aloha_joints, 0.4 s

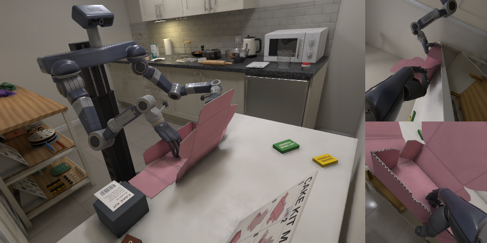R joints 2 41 -30 85 11 -92 20, 552 -53 22, -13 -2 -99, 98 17 -13, 73, tips 15 5 125, 21 98 125, 4 89 125, -12 86 122, -27 88 109. L joints 59 47 -49 62 106 -82 -110, 563 282 44, 54 -42 -73, 0 87 -49, 0, tips 32 -77 95, 29 -109 122, 5 -40 64, -10 -38 58, -22 -37 54. Torso joints 553. Base. Camera 1133 -573 546, -62 65 -45, 76 64 -11
[1.021, 0.820, -0.858, 1.088, 1.846, -1.430, -1.925, 0.00, 0.032, -0.077, 0.095, 0.029, -0.109, 0.122, 0.005, -0.040, 0.064, -0.010, -0.038, 0.058, -0.022, -0.037, 0.054, 0.034, 0.719, -0.516, 1.478, 0.199, -1.613, 0.344, 0.76, 0.015, 0.005, 0.125, 0.021, 0.098, 0.125, 0.004, 0.089, 0.125, -0.012, 0.086, 0.122, -0.027, 0.088, 0.109, 0.553, 0.000, 0.000, 0.000]

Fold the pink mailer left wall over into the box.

[0.821, 0.997, -0.841, 0.816, 2.003, -1.573, -1.782, 0.00, 0.032, -0.078, 0.095, 0.027, -0.112, 0.121, 0.005, -0.040, 0.064, -0.010, -0.038, 0.058, -0.022, -0.038, 0.055, 0.030, 0.724, -0.514, 1.445, 0.213, -1.626, 0.337, 0.76, 0.015, 0.003, 0.125, 0.021, 0.091, 0.126, 0.004, 0.089, 0.125, -0.012, 0.086, 0.122, -0.027, 0.088, 0.109, 0.553, 0.000, 0.000, 0.000]
